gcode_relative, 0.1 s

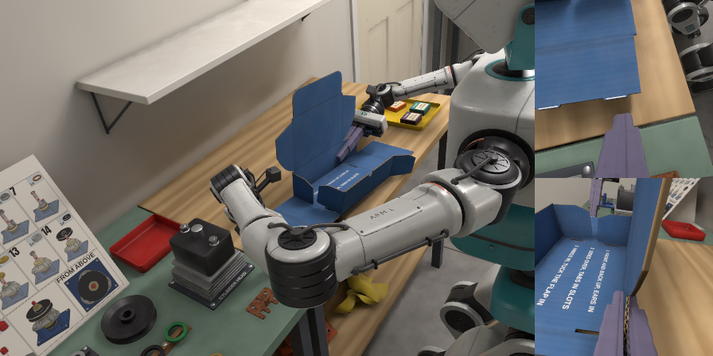R 515 -119 43, 9 95 -31, 100 -9 1, 3. L 436 283 44, -4 -35 -94, -99 10 0, 0. Base. Camera -83 849 761, 56 -61 -56, -79 -59 -15

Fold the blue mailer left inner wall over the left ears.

T1 G91 G1 X0.1 Y-0.3 Z0.5 A0.2 B0.0 C0.1 S0.0
T2 G91 G1 X0.4 Y0.3 Z0.3
